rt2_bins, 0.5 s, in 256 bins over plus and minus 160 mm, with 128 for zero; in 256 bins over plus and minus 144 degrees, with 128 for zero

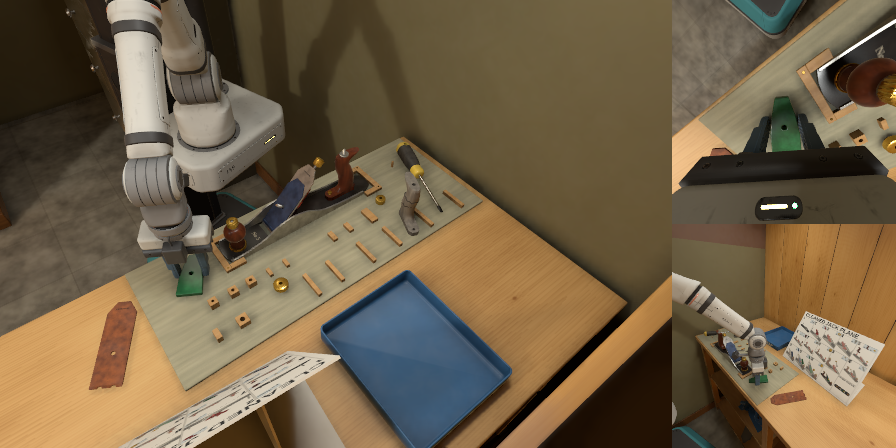R 406 -359 840, 0 1 -100, 74 67 0, 41. Camera 893 -594 1510, -38 54 -75, 81 58 1

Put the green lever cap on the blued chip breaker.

0 132 173 191 144 131 105 175
